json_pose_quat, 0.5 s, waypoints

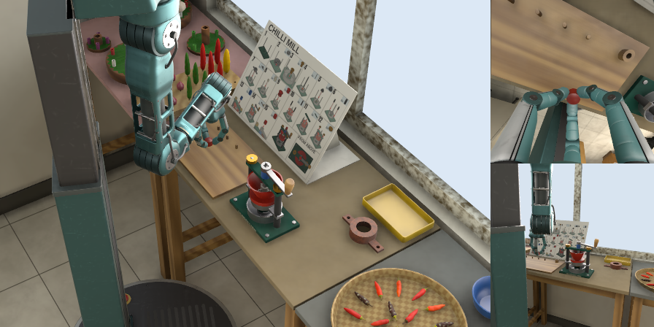R 219 253 95, 0 0 -100, 28 -96 0, 16, tips 0 -15 152, 15 9 152, -14 8 152. Base. Camera 38 -1448 1590, 12 72 -68, 99 -17 0
{"arm": {"position": [0.219, 0.253, 0.095], "rotation": [0.000, 0.990, 0.142, 0.002], "gripper": 0.016, "thumb": [0.000, -0.015, 0.152], "index": [0.015, 0.009, 0.152], "middle": [-0.014, 0.008, 0.152]}, "base": [0.000, 0.000, 0.000]}

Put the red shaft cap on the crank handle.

{"arm": {"position": [0.219, 0.252, 0.159], "gripper": 0.001, "thumb": [0.000, -0.004, 0.148], "index": [0.002, 0.001, 0.145], "middle": [-0.002, 0.001, 0.146]}}
